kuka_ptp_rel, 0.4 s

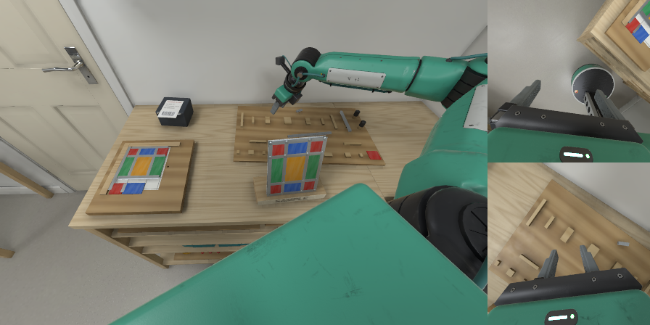R joints 103 74 -109 105 -99 62 18, 606 -448 105, 38 4 -92, 27 -96 6, 45. L joints 127 83 -100 127 110 -108 47, 384 401 274, 0 0 -100, 0 -100 0, 110. Torso joints 584. Base. Head -28 52. Camera 120 -36 548, 54 -29 -79, -47 -88 0

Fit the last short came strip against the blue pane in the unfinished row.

R: PTP_REL {A1 0.06, A2 4.82, A3 -1.64, A4 -8.23, A5 2.42, A6 -5.40, A7 -5.42}
